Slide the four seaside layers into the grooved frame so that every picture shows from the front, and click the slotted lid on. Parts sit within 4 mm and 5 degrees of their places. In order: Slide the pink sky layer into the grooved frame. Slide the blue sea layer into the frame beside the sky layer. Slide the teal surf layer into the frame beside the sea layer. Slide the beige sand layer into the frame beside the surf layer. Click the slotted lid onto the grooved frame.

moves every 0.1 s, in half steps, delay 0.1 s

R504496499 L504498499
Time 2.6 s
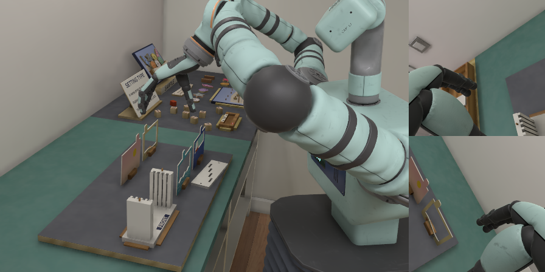C523 R501579576500600500401500484080t513490603i518589604m503590605e586569598 L484574456501600500599499516081t513510603i518411604m503410605e527544388

B497504500
B489513500
R506494493 L506494493 B480525500
B472535500
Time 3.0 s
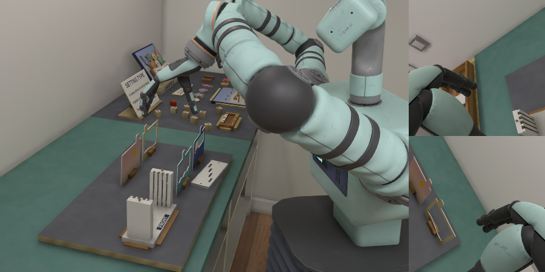C523 R503580574501600499401501484080t513490603i518589604m503590605e589569596 L486575455502600499599499516081t513510603i518411604m503410605e529544386

B467541500
B466542500
B469539500
B475532500
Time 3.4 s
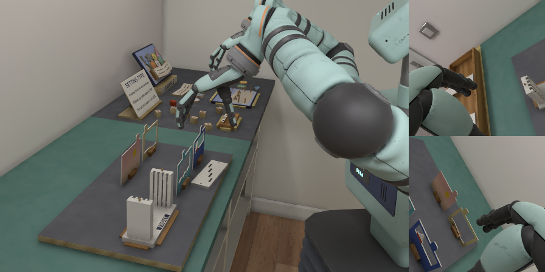C523 R521578558500600500401500484080t513490603i518589604m503590605e605569582 L504574438500600500599500516081t513510603i518411604m503410605e545544371

B484521500
B493508500
hold
hold
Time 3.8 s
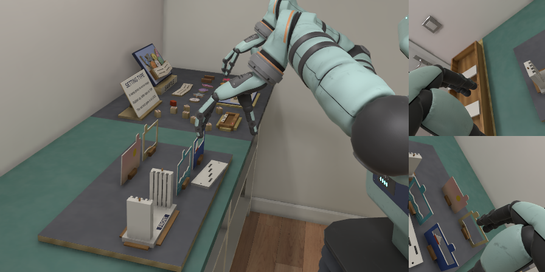C523 R529579550500600500401500484080t513490603i518589604m503590605e614569573 L513574430500600500599499516081t513510603i518411604m503410605e554544364

hold
hold
L511494490
hold
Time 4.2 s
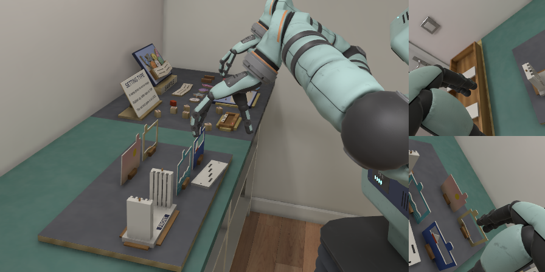C523 R528579552500600500401500484080t513490603i518589604m503590605e614569574 L512574432501600500599499516081t513510603i518411604m503410605e554544364

hold
hold
hold
R483500489500504500500t500502501i500498501m500497500
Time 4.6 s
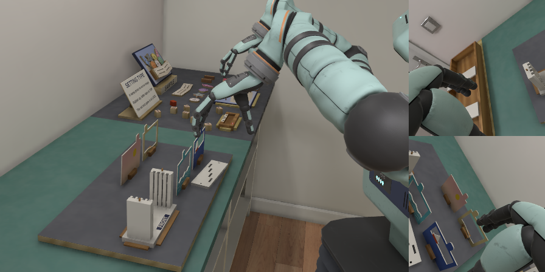C523 R528579552501600500401500484080t513490603i518589604m503590605e614569573 L512574432501600500599499516081t513510603i518411604m503410605e554544364

R463506480500506500500t500508501i500492501m500492500
R438512471500510500500t500511501i500489501m500488500
R417516466501514502500t500513500i500488500m500488500
R408520463501516502500t500512500i500489500m500488500
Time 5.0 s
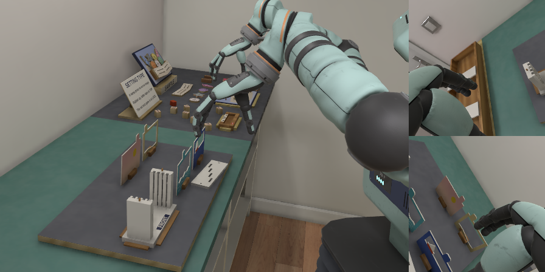C523 R518582547501600500400501490069t513498605i518579606m503580605e607565574 L512574431501600500599499516081t513510603i518411604m503410605e554544364

R407520462501516502500t500512500i500489500m500488500
R409518461501514502500t500514500i500488500m500488500
R409518461501514502500t500513500i500489500m500488500
R407518462501516502500t500504500i500498500m500499500
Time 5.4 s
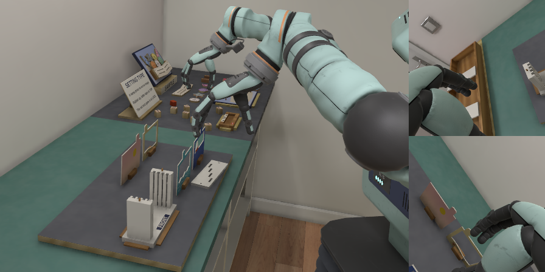C523 R496587539501600500400501502040t513513605i518566606m503566605e587559572 L512574432501600500599499516081t513510603i518411604m503410605e554544364

R406520460501516502500t501516497i500490498m500494499
R406520460501516504500t500501500i500496500m500496500e408488457
R407524462501516504500t501508498i500493499m500495499
R412530464501516504500t502519493i499485496m500491497
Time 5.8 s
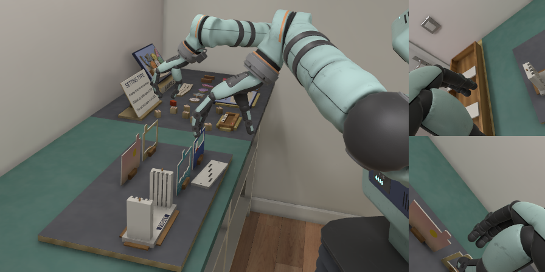C523 R475592531501600500401501514023t513523604i518558605m503560605e566556564 L512574432501600500599499516081t513510603i518411604m503410605e554544364

R420546468501516502500t500497500i500501500m500499500
R435564473501512502500t499493502m500501501
R449576478
R469574486501502504500
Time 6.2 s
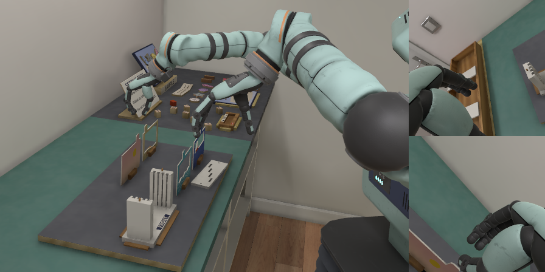C523 R458605524501600500403501523020t513524603i517556605m503557605e549559554 L512574431501600500599499516081t513510603i518411604m503410605e554544364

R485566493
R497552497
R501536497t500499500
R502516499
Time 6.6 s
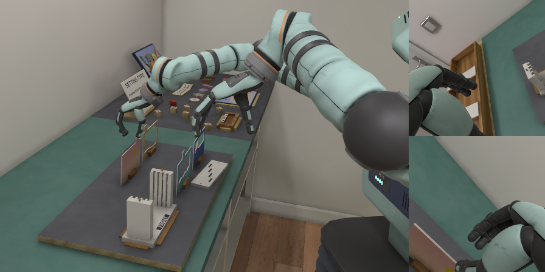C523 R455619523500600501403500523025t513521604i518558605m503558605e544565551 L512574432501600500599499516081t513510603i518411604m503410605e554544364

hold
R504496499
hold
R504498499
R502508499
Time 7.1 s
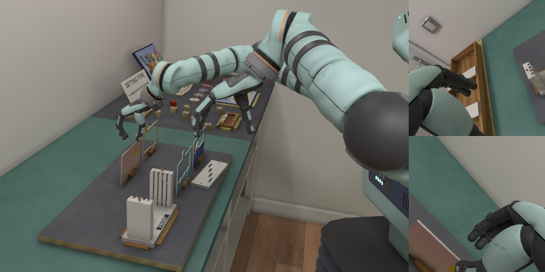C523 R455621523500600500403500523025t513520604i518558605m503558605e544566551 L512574432501600500599499516081t513510603i518411604m503410605e554544364

R501520497e492504495
R503528497
R503530497
R504528499
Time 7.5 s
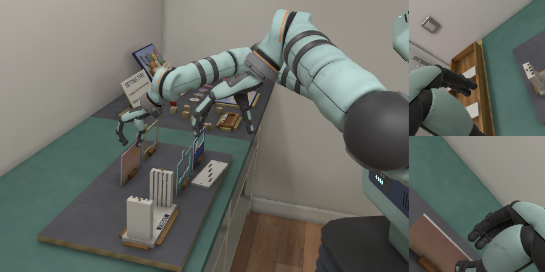C523 R455626523500600500403500524025t513520604i518558605m503558605e543566551 L512574432501600500599499516081t513510603i518411604m503410605e554544364

R504522499
R503510497498502501500
hold
R502496499500500500500
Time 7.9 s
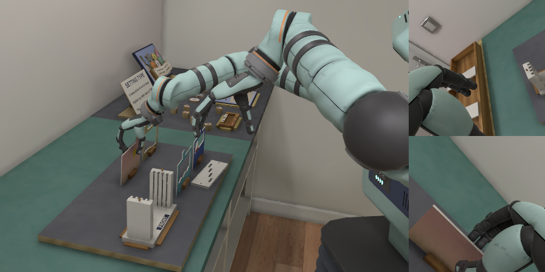C523 R455631523500600500403500524025t513520604i518558605m503558605e543569551 L512574432501600500599499516081t513510603i518411604m503410605e554544364

hold
hold
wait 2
R506494498
R506492498
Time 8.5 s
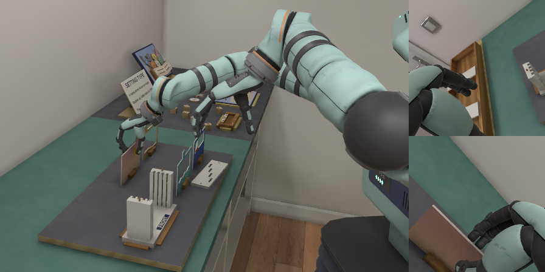C523 R455631523500600500403500524025t513520604i518558605m503558605e543569551 L512574432501600500599499516081t513510603i518411604m503410605e554544364

R506492498
R503494497
hold
hold
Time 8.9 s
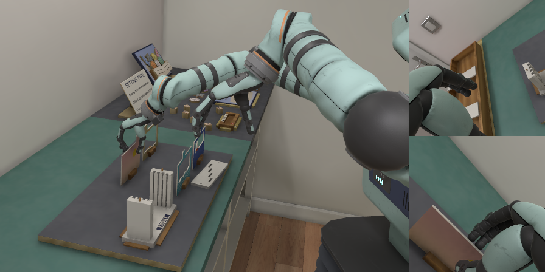C523 R455630523500600500403500524025t513520604i518558605m503558605e543568551 L512574432501600500599499516081t513510603i518411604m503410605e554544364

Rt501508500i500491500m500491500
R504496499t502516499i500489500m500488499
Ri500489499m500487499
Ri500489498
Rm500496499
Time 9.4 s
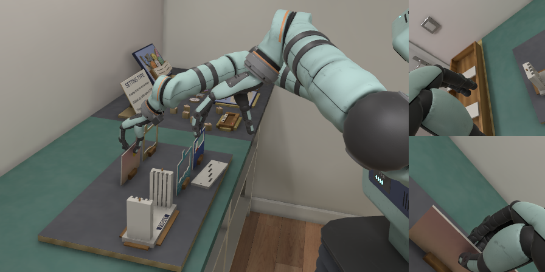C523 R455630523500600500403500524004t514532604i518549605m503548605e543568551 L512574432501600500599499516081t513510603i518411604m503410605e554544364

Rt500504499i500493498m500495498
Rt500507499i499491497m501494497
Rt499510497i499489494m501493496
Rt499512496i498487493m501493496
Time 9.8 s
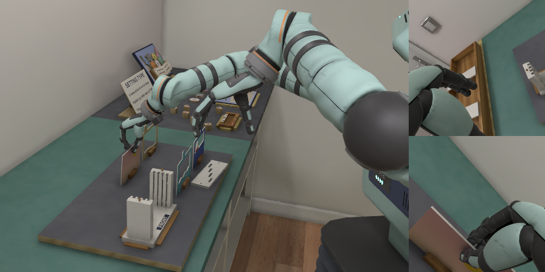C523 R455630523500600500403500524000t514533604i518544604m503544604e543568551 L512574432501600500599499516081t513510603i518411604m503410605e554544364

Rt500515494m500493496
Rt500518492i497487492
hold
R503492497
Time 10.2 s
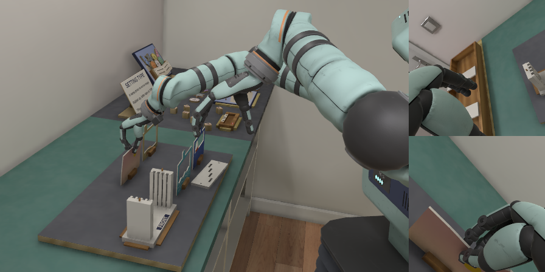C523 R455630523500600500403500524000t514532605i521541603m504542603e543568551 L512574432501600500599499516081t513510603i518411604m503410605e554544364

R504476499t498505498i499500500m500502501
R504454499t499508497m499503501
R506430493t500511495i501498500m499503501
R507412489t501514494i501495499
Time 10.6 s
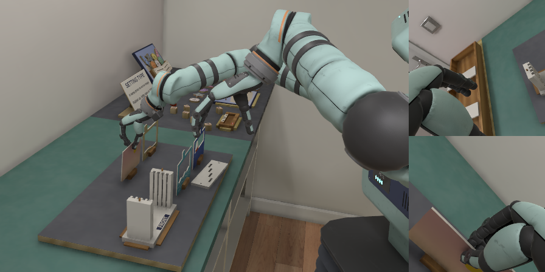C523 R455627523500600500403500524000t513533604i517543603m504544604e544567551 L512574432501600500599499516081t513510603i518411604m503410605e554544364

R507406478t501515494i500492498m500497499
R510410464501500497500t502515494i499488496m501494498
R516422445e490466474
R523436430499500498500e490468472
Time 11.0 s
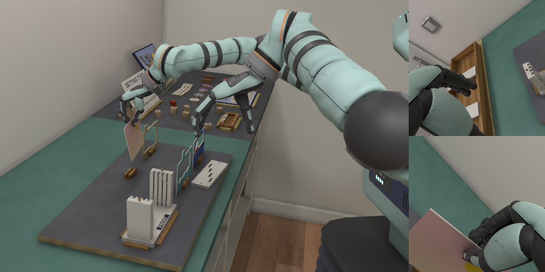C523 R456607518501600500403501524000t512536603i519545605m503547605e545560550 L512574432501600500599499516081t513510603i518411604m503410605e554544364

R527454418499500498500t500502500i497498498m500496498e484476468
R529470411499500496500t500503499i497501498m500493496e480480463
R528484409t500505499i497503499m501491495e479480459
R530494408499500498500t501509497i497499497m501491494
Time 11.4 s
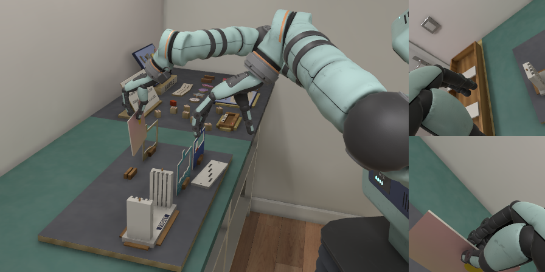C523 R461597501502600499403502524000t512533604i518545604m503545604e542554543 L512574432501600500599499516081t513510603i518411604m503410605e554544364

R530496406499500498500t501511496i499493496
R530496408t501513495i500488495m500494497
R529496411499500498500
R527496418
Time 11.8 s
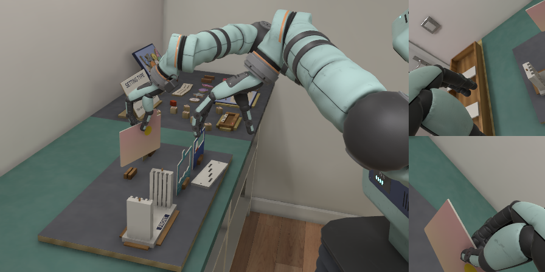C523 R467596481503600499403504524000t514534604i515546603m504542602e538550534 L512574432501600500599499516081t513510603i518411604m503410605e554544364

R522496439499500498500t499504498i502493499m499504502
R515498460t499506497i502491498m499506503
R510496479t499508497m499508504
Rt500511496i500489497
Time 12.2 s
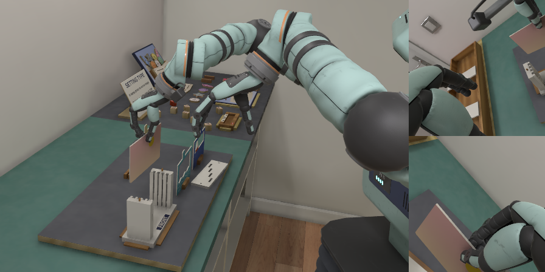C523 R472596467505600499403505524000t513533604i517544604m503545604e535548525 L512574431501600500599499516081t513510603i518411604m503410605e554544364

R502498499t501514495i499488496m500501501
R502498499t503516494i499488495m501495498
hold
hold
